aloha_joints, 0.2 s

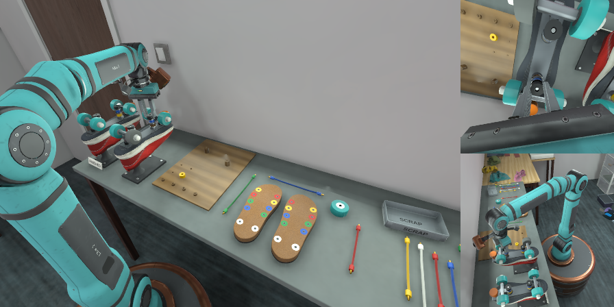R joints -19 -6 100 0 86 1, 568 172 1020, 0 0 -100, -30 95 0, 24. Camera -88 -463 1413, 74 32 -59, 37 -93 -5
[-0.327, -0.107, 1.742, 0.000, 1.500, 0.023, 0.22]

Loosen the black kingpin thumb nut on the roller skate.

[-0.328, -0.108, 1.742, 0.001, 1.504, -0.587, 0.00]
